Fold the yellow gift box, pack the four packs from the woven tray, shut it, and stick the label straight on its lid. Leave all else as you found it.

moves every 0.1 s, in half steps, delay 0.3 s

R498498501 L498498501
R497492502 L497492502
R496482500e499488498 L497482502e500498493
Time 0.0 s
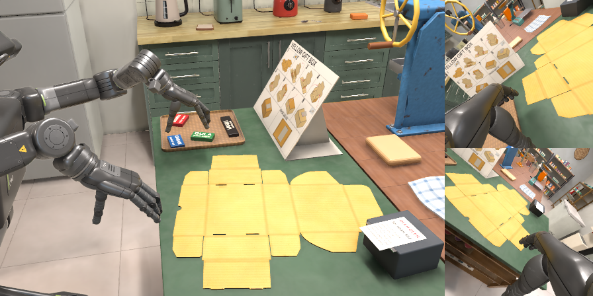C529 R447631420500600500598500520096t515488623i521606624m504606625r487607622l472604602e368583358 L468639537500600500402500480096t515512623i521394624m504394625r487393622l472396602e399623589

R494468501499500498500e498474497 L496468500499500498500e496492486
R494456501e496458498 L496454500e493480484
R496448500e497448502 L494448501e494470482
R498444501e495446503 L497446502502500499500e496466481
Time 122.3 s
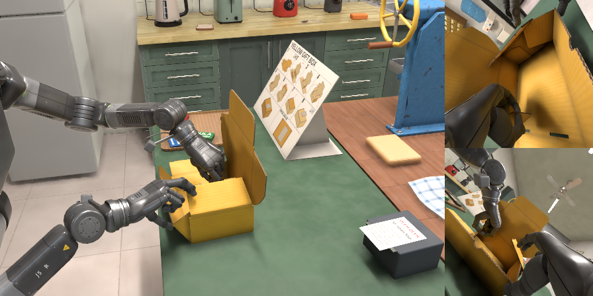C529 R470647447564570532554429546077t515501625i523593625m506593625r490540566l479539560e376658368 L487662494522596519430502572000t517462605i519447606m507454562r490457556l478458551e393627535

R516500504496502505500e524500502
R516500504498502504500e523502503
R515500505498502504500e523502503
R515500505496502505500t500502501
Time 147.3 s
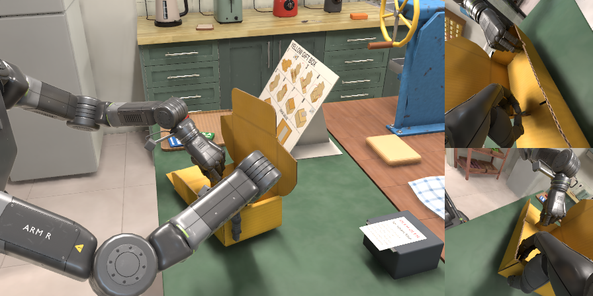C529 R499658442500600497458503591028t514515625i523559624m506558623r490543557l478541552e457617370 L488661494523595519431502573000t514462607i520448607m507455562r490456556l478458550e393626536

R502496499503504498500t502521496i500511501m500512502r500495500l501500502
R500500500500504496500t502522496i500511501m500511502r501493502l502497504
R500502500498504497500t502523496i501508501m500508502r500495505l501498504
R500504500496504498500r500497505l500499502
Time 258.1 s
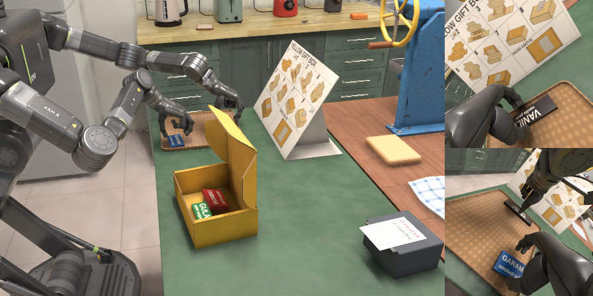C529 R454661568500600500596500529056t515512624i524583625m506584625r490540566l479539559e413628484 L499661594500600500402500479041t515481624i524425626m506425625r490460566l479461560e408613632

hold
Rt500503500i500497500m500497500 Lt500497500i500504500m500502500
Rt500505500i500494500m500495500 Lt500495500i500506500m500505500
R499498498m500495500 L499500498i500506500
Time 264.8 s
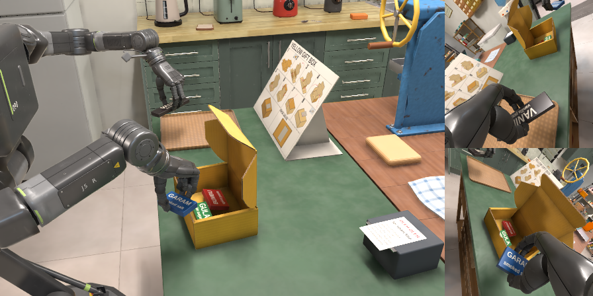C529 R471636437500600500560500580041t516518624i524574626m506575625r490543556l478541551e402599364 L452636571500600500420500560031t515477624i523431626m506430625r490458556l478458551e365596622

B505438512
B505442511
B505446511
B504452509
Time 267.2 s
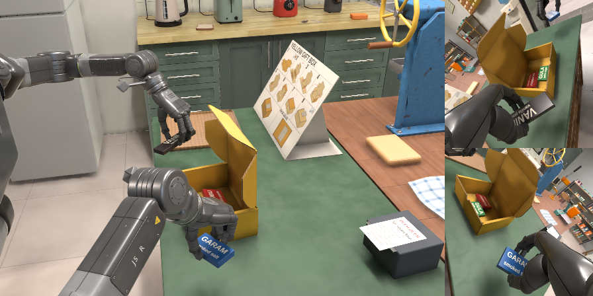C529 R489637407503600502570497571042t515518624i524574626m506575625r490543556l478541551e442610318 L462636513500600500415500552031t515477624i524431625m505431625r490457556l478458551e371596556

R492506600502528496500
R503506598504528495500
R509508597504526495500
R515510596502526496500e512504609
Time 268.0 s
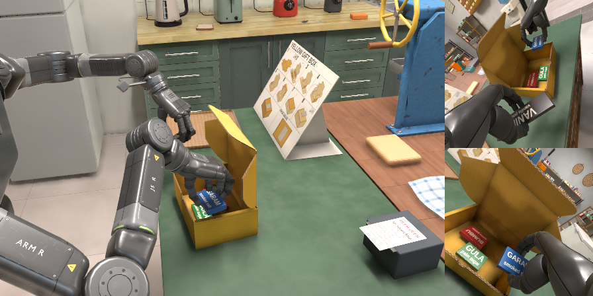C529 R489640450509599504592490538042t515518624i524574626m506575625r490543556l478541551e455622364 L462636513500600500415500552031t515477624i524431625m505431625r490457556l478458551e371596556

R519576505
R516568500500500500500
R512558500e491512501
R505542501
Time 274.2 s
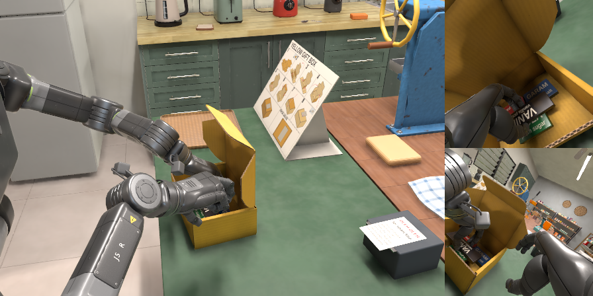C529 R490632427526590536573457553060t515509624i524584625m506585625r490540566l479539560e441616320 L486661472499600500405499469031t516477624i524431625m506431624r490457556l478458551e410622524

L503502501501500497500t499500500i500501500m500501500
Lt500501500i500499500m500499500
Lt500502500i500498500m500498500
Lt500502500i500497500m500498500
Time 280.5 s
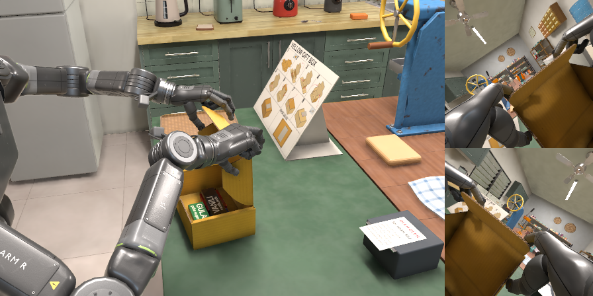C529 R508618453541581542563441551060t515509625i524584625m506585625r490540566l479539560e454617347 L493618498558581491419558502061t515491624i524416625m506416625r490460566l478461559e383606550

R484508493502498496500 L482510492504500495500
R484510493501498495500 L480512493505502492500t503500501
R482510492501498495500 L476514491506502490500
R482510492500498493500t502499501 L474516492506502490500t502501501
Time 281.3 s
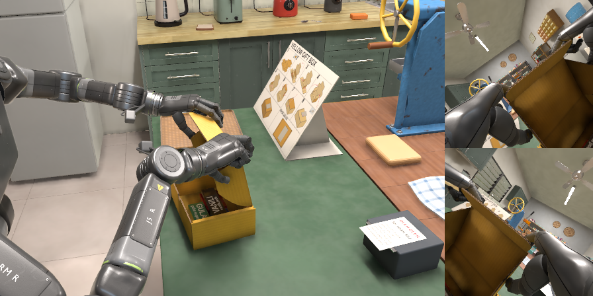C529 R502622451545578544558438552059t516510624i524584625m506585625r490540566l479539560e450622343 L485623496564577494424564506059t516489625i524415625m506416625r490460566l478461559e376609550

R480518493503496489500 L476526487508502486500t500502499e472524491
R480520493502496487500t500501500 L476530487510504485500t500501499i500501500
R480520493502498487500 L476534487509504483500t500496500i500503500m500503500r500500499l501500499
R480520493503498486500 L477536488507502484500t500490500i500505500m500505500r500500497l501500497
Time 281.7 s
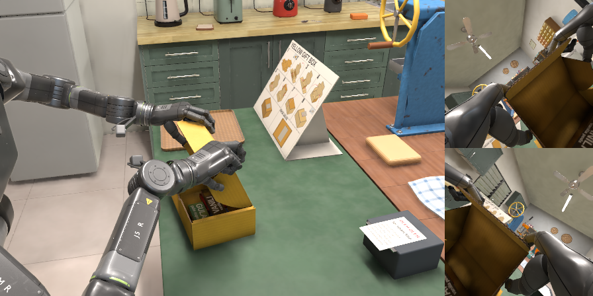C529 R499625449549574546552433553061t516508625i524584625m506585625r490540566l479539560e446626340 L481627494570571497430570511060t516490625i523414625m506416625r490460566l478461559e370613549

R480522493503498486500t501502500 L475534494503500493500t501494500i500504500m500503500
R482524492503498486500 L475530496499498505500t501496500i500504500m500502500r500500497l501500497
R482524492503498489500t501503500e466522490 L476528498494500517500t501500500r500500497
R480526491 L478524499491502528500t501501500i500503500m501500500l500499498
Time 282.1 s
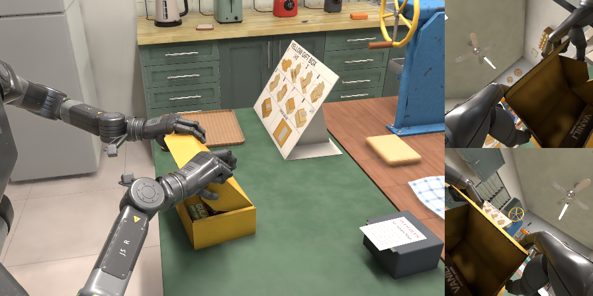C529 R494629448555568548544427553062t515507625i524584625m506585625r490540566l479539560e439632337 L476633492578563498438577517054t514486624i523415625m506419625r490460564l479461557e362620546

R482524490499500503500 L497498502498510529500t501502500i500502500m500499500r499499499l500499500
R484522489498500508500 L516474507506518526500t501502500
R485522486496500516500 L529462518513524525500r500500501l500500502
R487518487492502521500t502500500 L531464526512524523500t500503500i501500500m500497500r500500502
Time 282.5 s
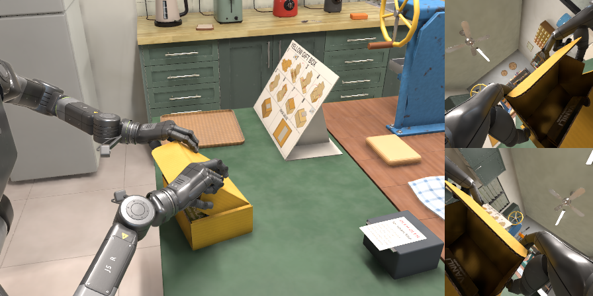C529 R490635446559564549539424552059t515510625i524584625m506585625r490540566l479539560e432636335 L470638492568573495428568514052t514485624i523416625m506420625r490460561l479460555e359617548

R502498492489502521500t501499500i500497500 L532470534509522523500t500504500i501498500m500496500l500500502
R517476497488502519500t500499500i500495500 L533478541508520521500r500500502l500500502
R522462498487500517500t499499500i500495500 L535482540507520516500r500500502
R516454493486500515500 L539486535507518516500r500500502e541444503
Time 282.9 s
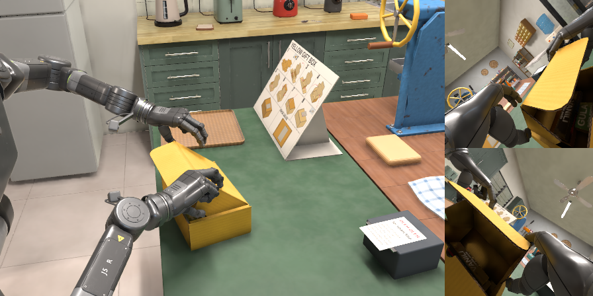C529 R487638444551573546548431555061t516510625i524588625m506585625r490540566l479539560e432635332 L476632496553584491421553532055t515488624i524417625m506418625r490459563l479460557e368600555

R510450485486502515500 L543490530508518518500r500500502l500500501e554458496
R501438483487502517500e548436502 L555496523510520520500e567480488
R498428485485502518500i500501500 L565504512511524522500l500501501
R493424492483502519500 L572512499512526523500
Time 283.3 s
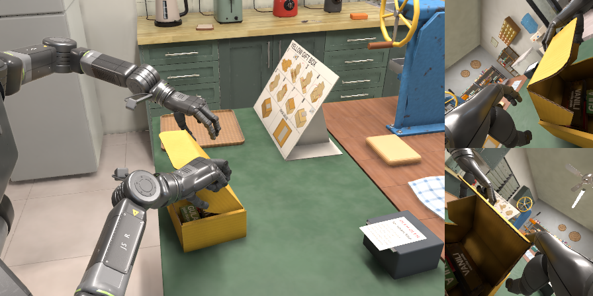C529 R491631443542582538556443560059t515510625i524583625m506585625r490540566l479539560e443625333 L483630504540591490420540545060t515490624i524416625m506416625r490459565l478460558e375587557

R489424504482502520500 L572518488512526523500
R486430520483502522500 L562522470511526522500l501500500
R482440536484500521500 L549526453511524522500
R474456555483500519500 L537530436512524523500
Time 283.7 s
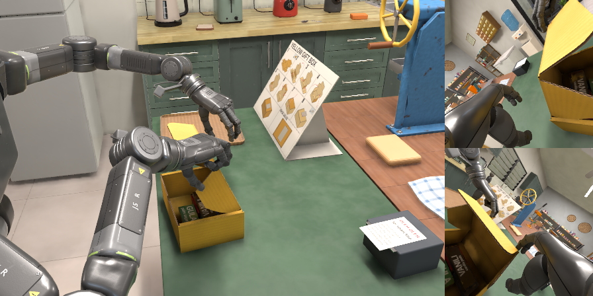C529 R490617440531591528564459565060t515509625i524584625m506585625r490540566l479539560e453612335 L497632507523597492425523561060t515490624i524416625m506416625r490459566l478461559e393585552

R469476569483502519500 L532532428513524522500
R475490556488502514500 L519522447509518515500
R486496527 L506508475
hold
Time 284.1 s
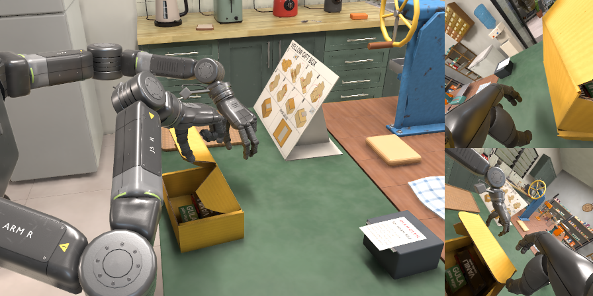C529 R485607449517597516569477568060t514509625i524584625m506585625r490540566l479539560e463600350 L506639496505600497435505576060t515490624i524416625m506416625r490459566l479461559e413587539

hold
L497498499
Rt501500500
hold
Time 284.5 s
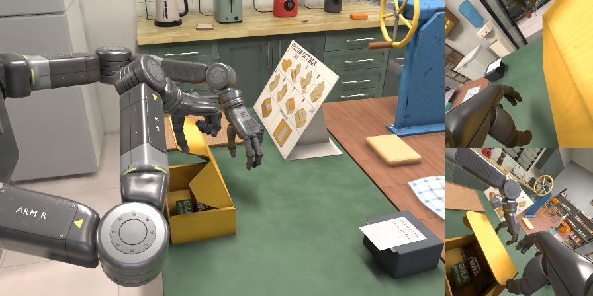C529 R483606455512599512571483569060t514509625i524584625m506585625r490540566l479539560e466597361 L508641491500600500439500580060t515490624i524416625m506416625r490459566l479461559e421588531

R502498496 L501498497 B499502499
R504498495 L502498496500498500500e509492495 B498503498
R504498495e501494490 L502498496 B497505497
R506498494500498500500 L504496495 B497507496
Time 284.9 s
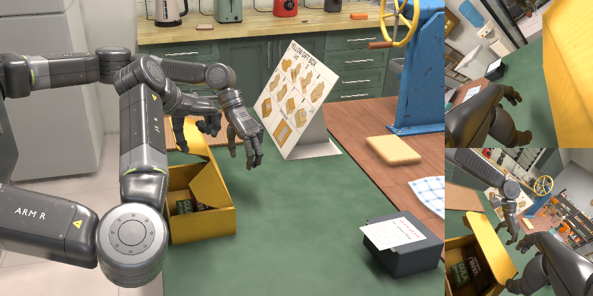C529 R483606455512599512571483569060t515509625i524584625m506585625r490540566l479539560e466597361 L508641491500600500439500579060t515490624i524416625m506416625r490459566l479461559e421588531

R508498493 L505496492500498500500 B496509495
R511498491500498500500 L508498493 B494511494
R513498490500496500500 L510498494500498500500 B493512494
R513498490 L509496492502496499500 B493512493
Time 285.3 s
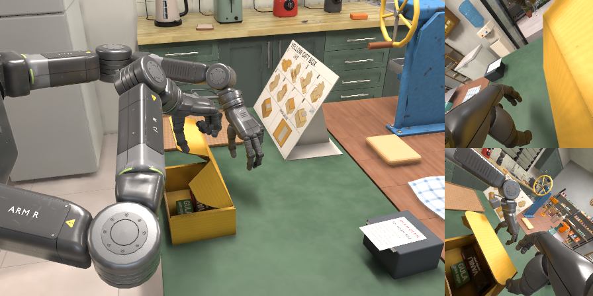C529 R483606454512599512571483569060t515509625i524584625m506585625r490540566l479539560e464596360 L508641491500600500439500579060t515490624i524416625m506416625r490459566l479461559e421587532

R514498489500496500500 L509496492 B493513493
R517498485 L512498488500496500500 B493514492
R516498488502498499500 L513498490 B493514492
R514498489502498499500 L512498493500496500500 B493514492
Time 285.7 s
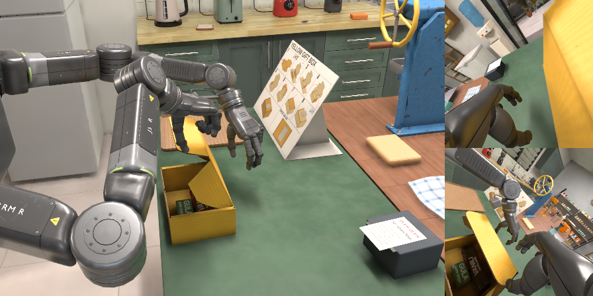C529 R483606455512599512571483569060t515509625i524584625m506585625r490540566l479539560e458596360 L508641491500600500439500579060t515490624i524416625m506416625r490459566l479461559e421586533

R514498489500496500500 L509498492 B493513492
R514498489 L509498492 B494512493
R512498488499498498500 L509498492499498498500 B494511494
R512498488500498500500 L508498490500496500500 B494510494
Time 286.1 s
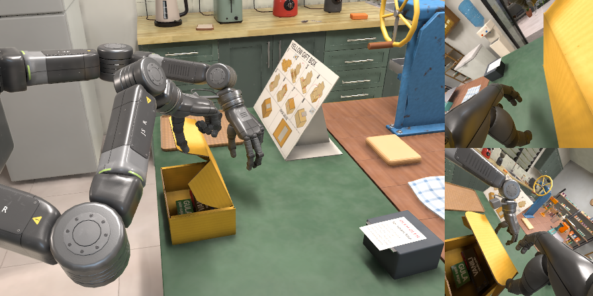C529 R483606455512599512571483569060t515509625i524584625m506585625r490540566l479539560e452597361 L508641491499600500439500579060t515490624i524416625m506416625r490459566l479461559e422587533

R509498492500498500500 L505498492 B495509494
R506498494502498499500 L503496493 B497507496
R504498495 L504498495 B498505498
R504498495 B498503498
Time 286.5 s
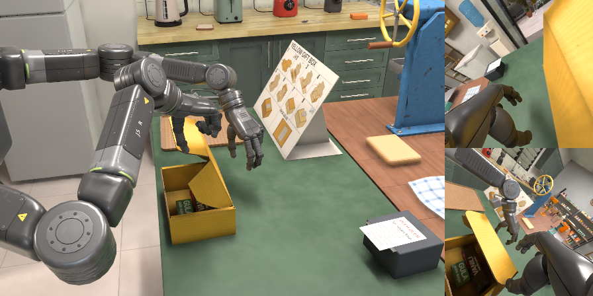C529 R483606454512599512571483569060t515509625i524584625m506585625r490540566l479539560e446597362 L508642491499600500439500579060t515490624i524416625m506416625r490459566l479461559e422587534

Rt500501500
L497496499
R496498498
hold
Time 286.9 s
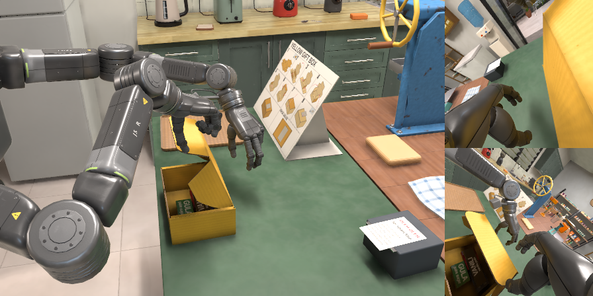C529 R483606455512599512571483568060t515509625i524584625m506585625r490540566l479539560e444597362 L508642491499600500440500580060t515490624i524416625m506416625r490459566l479461559e422587534

hold
hold
R497496483507502491500 L482482543493490492500
R494492466513504483500 L465468586485478483500
R492494463516506479500 L451460606481472479500
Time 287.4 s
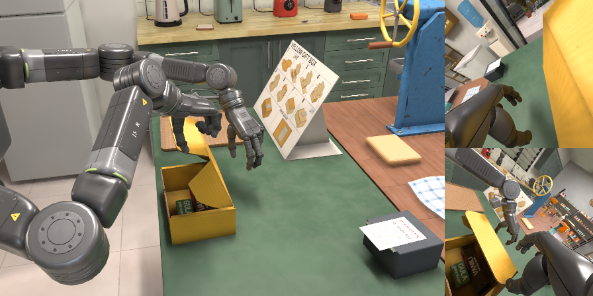C529 R483606454512598512571483568060t515509625i524584625m506585625r490540566l479539560e444597362 L508641491500600500440500580060t515490624i524416625m506416625r490459566l479461559e422587534

R493496469516504479500 L442460590481474479500e400496601
R498502469516504479500 L428462571482472481500
R500508469516506479500 L415462546483472480500
R505514476516506479500 L414466523484474477500
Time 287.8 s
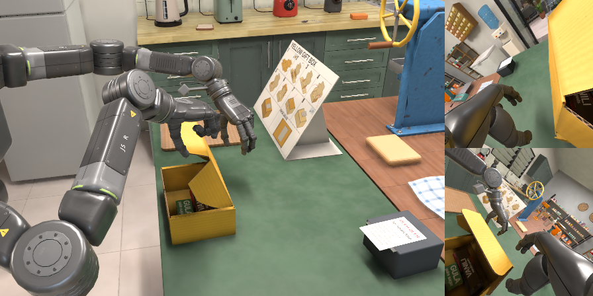C529 R483605449522596519570471565060t515509625i524584625m506585625r490540566l479539560e440600354 L503636505510599492431512571060t515490624i524416625m506416625r490459566l479461559e410587551

R504520484514504480500 L426468509486476476500
R505524488514504480500 L449474500488478477500
R505522488513504483500 L468478493488480477500e446516516
R507524489513504483500 L478482490490482476500e454540509
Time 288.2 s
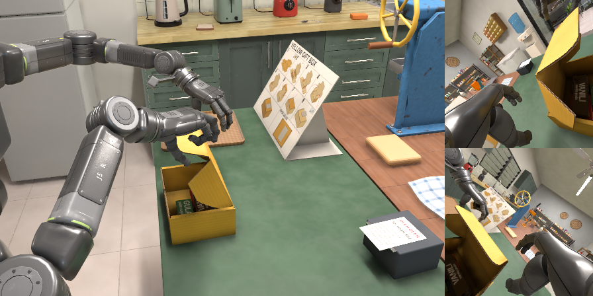C529 R484607444537588529567453558060t515509625i524584625m506585625r490540566l479539560e433607345 L488628516528595484421532553060t515490624i524416625m506416625r490459566l479461559e385585569

R506522490515504482500 L479480492492480475500e455556503
R502524492515504482500 L477480493493478472500e457562498
R501522495512504481500 L475478494492478470500e456566493
R501524502511504484500 L476478491491478468500e461572486
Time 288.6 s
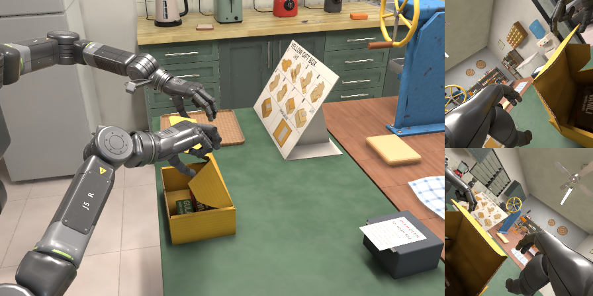C529 R485612442550579535561439551060t515509625i524584625m506585625r490540566l479539560e425616341 L480624516547586482422550537060t515490624i524416625m506416625r490459566l479461559e372588574

R502522511509504488500 L480484486492478470500
R500516519507502491500 L489490478495482475500
R498514529 L505502465497490488500
R498510529 L512508453
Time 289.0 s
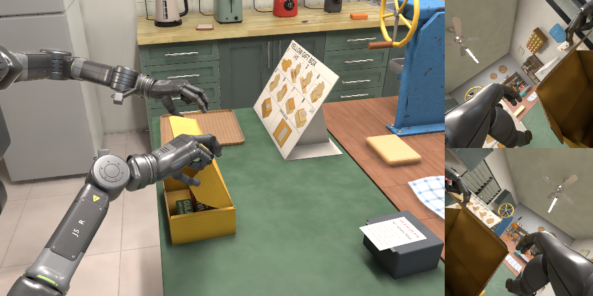C529 R486616442560569541554427543060t515509625i524584625m506585625r490540566l479539560e417626341 L476619515566573485430568522060t515490624i524416625m506416625r490459566l479461559e363601572

R499506517 L504510451
R499502505 L492508458
R495500503 L488504468
R494498506 L492502475
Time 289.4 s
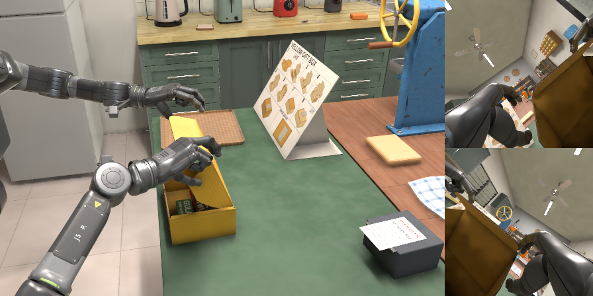C529 R486619447563565542551424540060t515509625i524584625m506585625r490540566l479539560e415632347 L476618508575565489436576514060t515490624i524416625m506416625r490459566l479461559e364614567

R493498511t501500500 L497502476
R494500513 L501500478
R494500513t502500500 L502500480t503501500
R495500512t503500500 L501500483
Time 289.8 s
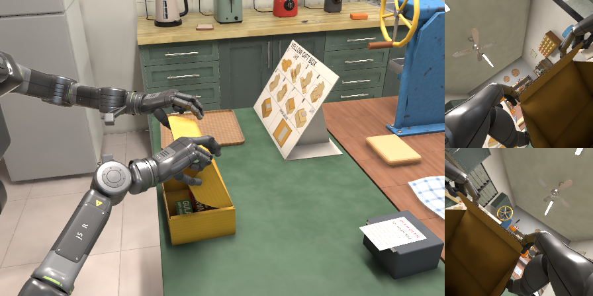C529 R486620449563565542551424541060t514509624i524584625m506585625r490540566l479539560e415633349 L474620501575565489436576514060t513490624i524416625m506416625r490459566l479461559e366619564

Lt505501500
Rt504500500
hold
R498498501t504501500 Lt503499501
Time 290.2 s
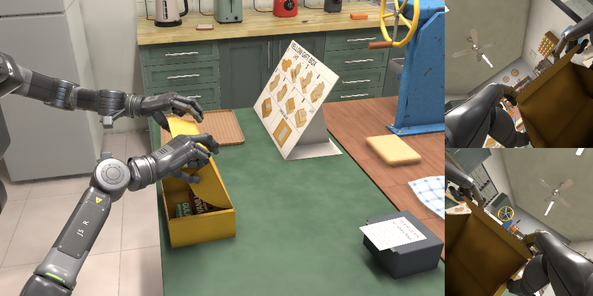C529 R485620452563565542551424541060t513509624i524584625m506585625r490540566l479539560e416634351 L474620498575565489436575515060t512491624i524416625m506416625r490459566l479461559e368621562

hold
R497498499 L499498498
R497498495 L499498494
R497498490t504502500 L498500489t502499500
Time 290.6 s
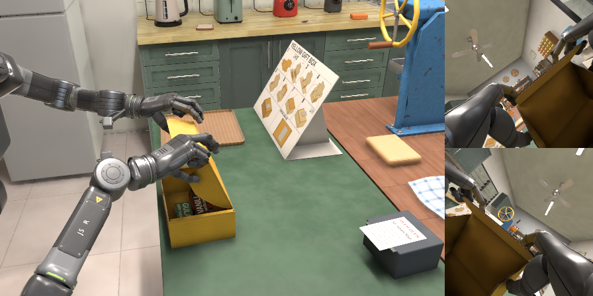C529 R485620452563565542551424541061t514508624i524584625m506585625r490540566l479539560e416634352 L474620497575565489436575515061t515492624i524416625m506416625r490459566l479461559e368621562

R497500490 L497500488e507504496
R495500491e498496489 L496500486499498498500e506504494
R495498491t502502501 L497498488t501499500e505506492
R495496491 L496498489e503508493
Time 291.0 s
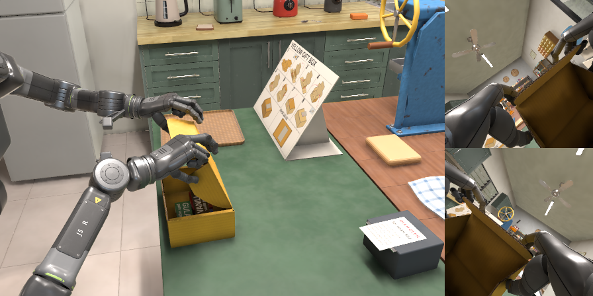C529 R484620451563565542551424541061t515509624i524584625m506585625r490540566l479539560e415634351 L474620496575565489436575514061t516491625i524416625m506416625r490459566l479461559e369622561

Le502504496
Rt501501500
Rt501501500
hold
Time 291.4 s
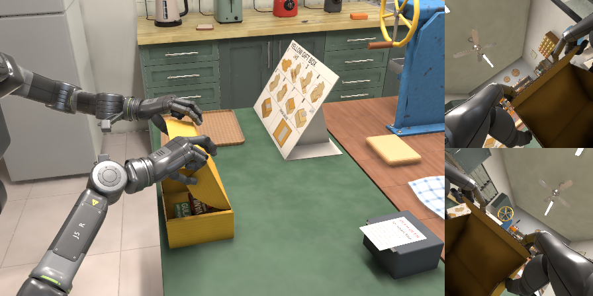C529 R484620449563565542551424541060t516509625i524584625m506585625r490540566l479539560e415633349 L474620494575565490436576514060t515491625i524416625m506416625r490459566l479461559e370622560

hold
R495506499t501502500 L496504498
R492512498 L493512497500502500500t502500499
R489516497499500498500t500501499 L491518496
R489518497498500497500 L492520495502504499500
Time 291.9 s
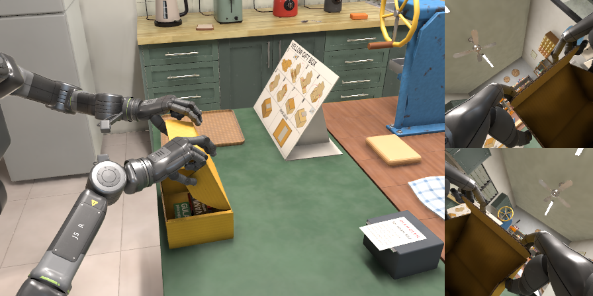C529 R483620449563565542551424541060t516509625i524584625m506585625r490540566l479539560e415633349 L474620494575565490436576514060t515490625i524416625m506416625r490459566l479461559e370623560

R490522499497498495500 L493522492505506497500t502501500
R492526498496494493500 L493524492509506495500
R492530498495494491500 L494530494510506494500t502501501
R492534498495496491500t502500501 L492534495509506495500
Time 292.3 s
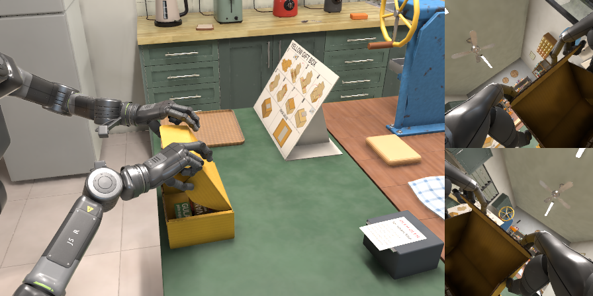C529 R481624449564565542550424542059t515510624i524584625m506585625r490540566l479539560e412635348 L472624493575565488437576516060t515490624i524416625m506416625r490459566l479461559e367624560

R489536497499498494500t502499501 L491536496504504495500
R487538494499498498500 L487536498502502499500
R486530485491492505500 L483530503505506509500
R488524477483486515500t502500500 L480522510510514520500t502499500
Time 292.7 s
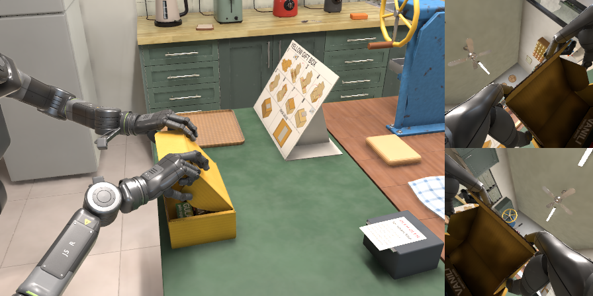C529 R479631449566562542544423546060t515510624i524584625m506585625r490540566l479539560e407637347 L470631492577562489441577524061t515491624i524416625m506416625r490459566l479461559e363626559

R491518477480484521500 L481518511510518529500
R492520482478484525500 L485518509508516533500t500499500
R489520486481486530500t499500500 L485520506503512536500t498500500
R488520488487490533500 L486520504500508535500i499502500
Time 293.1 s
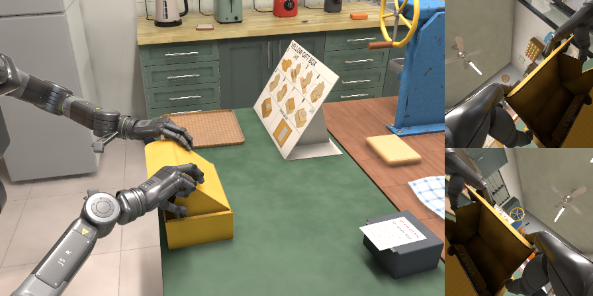C529 R476637445559570541545430555061t516509625i524586625m506585625r490540566l479539560e406634341 L466637493571570487436570532061t517491624i524415625m506416625r490459566l479461559e361623562

R491512493493496523500i500497501 L489512502497504523500i499503501
Ri500496501e512480497 L496504500
hold
R499500498i499496500 L499500498501500502500i500504500
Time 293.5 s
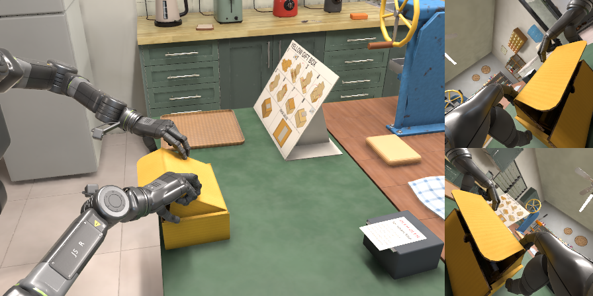C529 R473642443540584537552446566061t516509625i524586625m506585625r490540566l479539560e416620334 L463642494551584484425553538061t515491624i524414625m506416625r490459566l479461559e366609569

hold
hold
R500506500503500489500i500496500 L497504499503500489500
R499512498506498478500 L496510498505500476500
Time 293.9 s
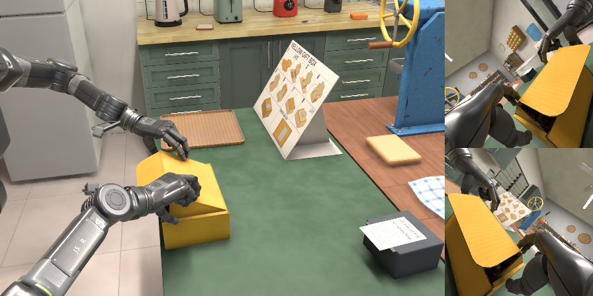C529 R473642443538585536553448567061t515509625i524585626m506585625r490540566l479539560e417617334 L462642494549585483424552538061t515491624i524415626m506416625r490459566l479461559e366607569

R496516498505498474500i500497499 L493516497506500471500
R497516499505500474500 L493514497507498473500
R498512504504500484500 L496510493504498484500e482534485
R498506508i500499500 L501504490503500493500i500502499
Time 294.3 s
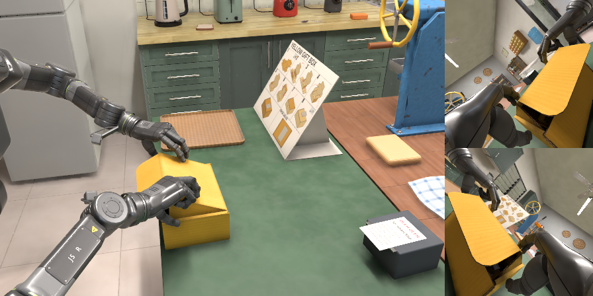C529 R473644443546580538547441566060t515509625i524583626m506585625r490540566l479539560e414621334 L462644494558580485429559539060t515491624i524416626m506416625r490459566l479461559e364611568

R505500509499500498500 L509500492
R511500507 L513500499
R520500507i500500501 L521500504
R526500508 L526500505i500499500
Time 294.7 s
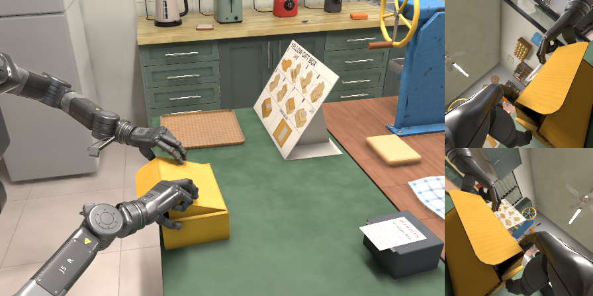C529 R473645443554574540541436564060t515509625i523582625m506585625r490540566l479539560e408628335 L462645493566574487436565541059t515491624i523418625m506416625r490459566l479461559e360618565

R527500507i500501500 L529500506t501499500
R529500506t501502500 L529500506i500499501
R524500505 L523500503i500499501
R515500502 L515498502t501499500
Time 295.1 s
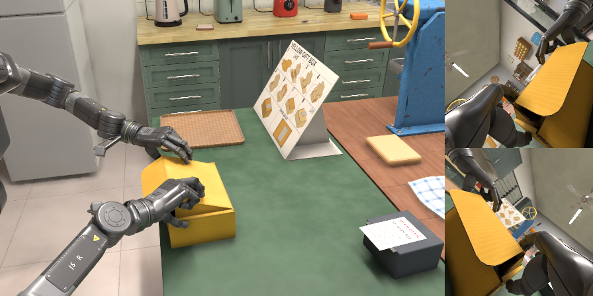C529 R477646445554574540541436565061t514508625i523583626m506585625r490540566l479539560e411627337 L466645494566574487435565541060t514492624i523417625m506416625r490459566l479461559e362618565

R509496492 L504496511t502498500
R506494483t502502500 L500492519
R510486482502502503500t501501500 L509476523t501499500
R517480490501504506500t500499500 L523460523t499501500i501500500
